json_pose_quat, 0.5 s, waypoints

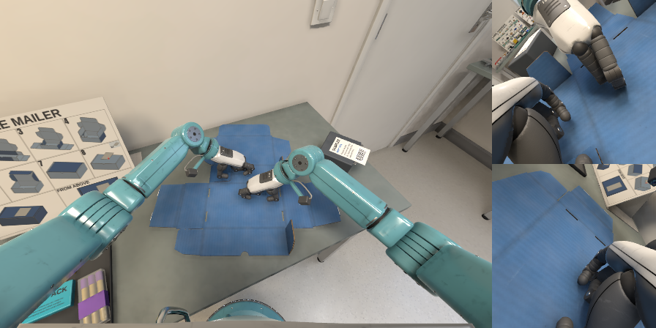R 452 -41 -1, 1 0 -100, 9 100 1, 30, tips 16 16 107, 16 78 108, 6 44 74. L 532 32 11, 1 -9 -100, -11 99 -9, 31, tips 16 -15 107, 16 -78 108, 6 -44 74. Base. Head 0 52. Camera 138 0 582, 62 0 -79, 0 -100 0
{"right": {"position": [0.452, -0.041, -0.001], "rotation": [0.006, 0.045, 0.999, 0.002], "gripper": 0.030, "thumb": [0.016, 0.016, 0.107], "index": [0.016, 0.078, 0.108], "middle": [0.006, 0.044, 0.074]}, "left": {"position": [0.532, 0.032, 0.011], "rotation": [0.003, -0.054, 0.997, -0.046], "gripper": 0.031, "thumb": [0.016, -0.015, 0.107], "index": [0.016, -0.078, 0.108], "middle": [0.006, -0.044, 0.074]}, "base": [0.000, 0.000, 0.000], "head": [0.000, 0.908]}

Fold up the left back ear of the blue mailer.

{"right": {"position": [0.451, -0.042, -0.017], "rotation": [0.002, 0.042, 0.999, 0.003], "gripper": 0.032, "thumb": [0.012, 0.016, 0.108], "index": [0.015, 0.080, 0.109]}, "left": {"position": [0.528, 0.057, 0.064], "rotation": [0.002, -0.037, 0.998, -0.046], "thumb": [0.017, -0.015, 0.107], "index": [0.016, -0.078, 0.107]}}
